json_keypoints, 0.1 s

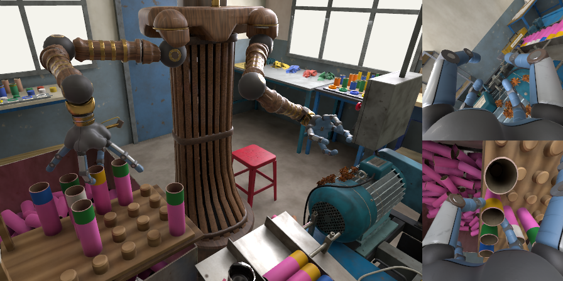R 474 -660 1086, 0 0 -100, 89 -45 0, 49, tips 0 -35 179, 146 0 157, 0 34 179, -146 0 158. L 644 246 1085, 97 -26 0, -26 -97 0, 79, tips 0 50 179, 49 0 179, 0 -49 179, -49 0 179. Base. Camera 1321 -666 1598, -80 40 -45, 44 90 1
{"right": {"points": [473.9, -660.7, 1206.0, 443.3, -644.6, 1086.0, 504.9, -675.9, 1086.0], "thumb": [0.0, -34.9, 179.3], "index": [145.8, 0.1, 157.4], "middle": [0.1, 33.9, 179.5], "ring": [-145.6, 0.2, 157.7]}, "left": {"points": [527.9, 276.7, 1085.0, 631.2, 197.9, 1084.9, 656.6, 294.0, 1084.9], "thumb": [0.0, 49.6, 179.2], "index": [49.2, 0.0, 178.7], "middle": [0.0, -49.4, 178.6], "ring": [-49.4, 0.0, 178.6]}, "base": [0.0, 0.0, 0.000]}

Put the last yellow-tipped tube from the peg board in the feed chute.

{"right": {"points": [474.5, -660.9, 1213.5, 451.3, -648.5, 1093.5, 498.0, -672.2, 1093.5], "thumb": [0.0, -28.2, 175.7], "index": [138.8, 0.1, 163.0], "middle": [0.1, 22.2, 173.8], "ring": [-138.5, 0.2, 163.2]}, "left": {"points": [528.3, 276.3, 1084.7, 631.6, 197.7, 1084.7, 657.0, 293.5, 1084.8], "index": [49.6, 0.0, 178.8], "middle": [0.0, -49.3, 178.7], "ring": [-49.3, 0.0, 178.7]}}
